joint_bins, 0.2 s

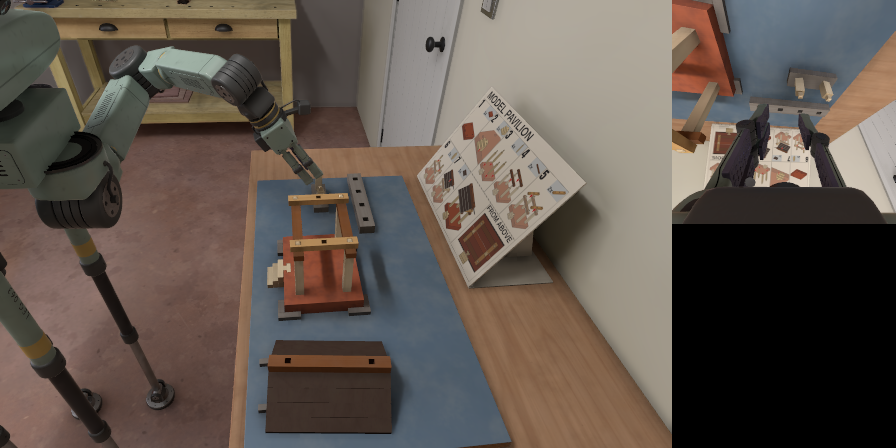R joints -87 105 63 130 88 83 -58, 656 116 159, 53 9 -84, -16 99 1, 38. Torso joints 601. Base. Camera 614 -676 670, 11 76 -65, 99 -11 3

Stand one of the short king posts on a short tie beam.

109 110 144 149 165 110 123 80 128 128 128 128
